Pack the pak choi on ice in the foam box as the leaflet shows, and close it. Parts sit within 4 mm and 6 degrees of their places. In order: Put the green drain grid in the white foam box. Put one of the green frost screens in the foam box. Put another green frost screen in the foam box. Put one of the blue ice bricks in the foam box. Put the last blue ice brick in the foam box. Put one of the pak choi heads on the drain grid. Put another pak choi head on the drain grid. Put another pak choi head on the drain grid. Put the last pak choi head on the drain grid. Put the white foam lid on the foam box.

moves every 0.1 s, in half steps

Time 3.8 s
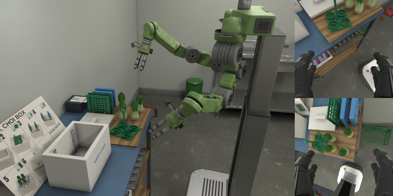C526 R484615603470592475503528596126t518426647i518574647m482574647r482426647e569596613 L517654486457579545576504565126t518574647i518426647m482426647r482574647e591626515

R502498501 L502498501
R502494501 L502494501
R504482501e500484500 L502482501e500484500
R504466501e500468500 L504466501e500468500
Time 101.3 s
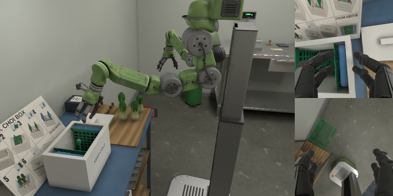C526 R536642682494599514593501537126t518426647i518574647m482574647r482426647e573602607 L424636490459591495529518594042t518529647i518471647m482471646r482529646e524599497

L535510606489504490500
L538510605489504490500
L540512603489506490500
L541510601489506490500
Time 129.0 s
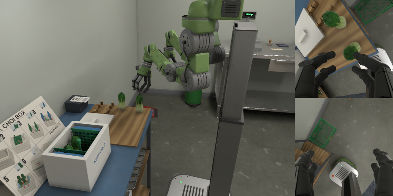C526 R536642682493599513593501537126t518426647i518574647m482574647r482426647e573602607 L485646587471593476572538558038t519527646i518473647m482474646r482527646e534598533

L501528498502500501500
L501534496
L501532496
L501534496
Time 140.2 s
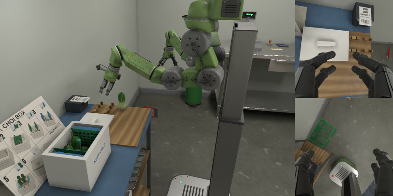C526 R536642682493599513593501537126t518426647i518574647m482574647r482426647e573602608 L439631556465590524518482597037t518526646i518473647m482474646r482527647e528596508

L536516604512506475500
L536522602511508472500
L537528600510510470500
L537536594510510468500
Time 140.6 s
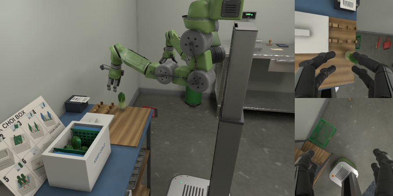C526 R536642682493599514593501537126t518426647i518574647m482574647r482426647e573602607 L447636578484594532518471594037t518526646i518473647m482474646r482527647e520592517

L536542585510510468500
L530542569509510473500
L520536549506508481500
L513524525504504489500
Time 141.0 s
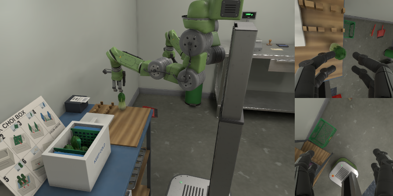C526 R536642682493599513593501537126t518426647i518574647m482574647r482426647e573602607 L453645594505593536518463591037t518526646i518473647m482474646r482527647e513590525

L508510509
hold
hold
Le493532502
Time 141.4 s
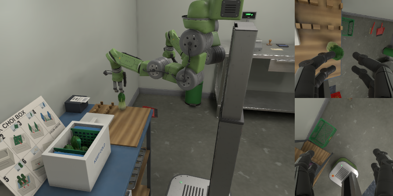C526 R536642682493599513593501537126t518426647i518574647m482574647r482426647e573602607 L454646595507593537518462591037t518526646i518473647m482474646r482527647e512590526

Le493530502
Le493530502
hold
L501502496t500503501i500498500m500497501r500502500
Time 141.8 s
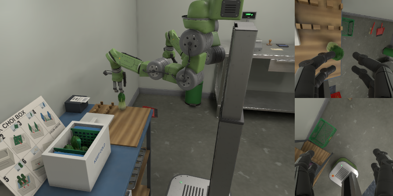C526 R536642682493599513593501537126t518426647i518574647m482574647r482426647e573602607 L454646595507593537517462591037t518526646i518473647m482474646r482527647e512591526

L500512494501500498500
L500526494t500502500i500498500m500498500
L499532496
L501534498
